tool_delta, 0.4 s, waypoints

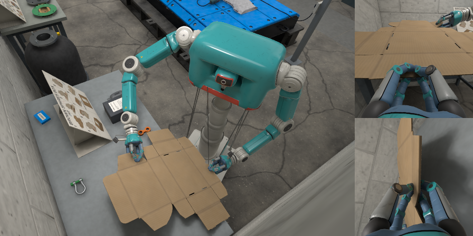R -148 1003 488, 24 27 -93, 29 90 33, 0, tips 0 -5 122, 9 0 121, 0 8 122, -7 0 123. L 229 1138 509, -88 -8 -46, -28 -70 66, 0, tips 0 5 122, 8 0 123, 0 -9 122, -8 0 123. Base. Camera 1953, 4 80 60, 100 -5 0

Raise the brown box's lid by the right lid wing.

R510514507485504484500t500528476i467500469m499463463r538500459 L526527497526474498499t501476481i461500456m502537463r539500461 B500500500
